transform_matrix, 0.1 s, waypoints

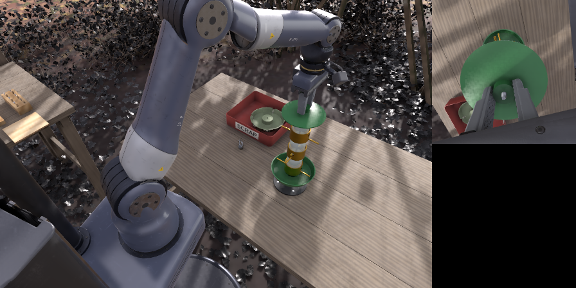R 494 -262 351, 0 0 -100, -96 27 0, 27. Base. Camera -187 -341 881, 61 34 -71, 43 -90 -6
matrix: -0.271 -0.963 0.001 0.494 -0.963 0.271 0.004 -0.262 -0.004 0.000 -1.000 0.351; gripper: 0.027
base: 0.000 0.000 0.000

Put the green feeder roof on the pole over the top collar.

matrix: -0.282 -0.959 -0.004 0.494 -0.959 0.282 -0.004 -0.261 0.005 0.003 -1.000 0.350; gripper: 0.035
base: 0.000 -0.001 0.000
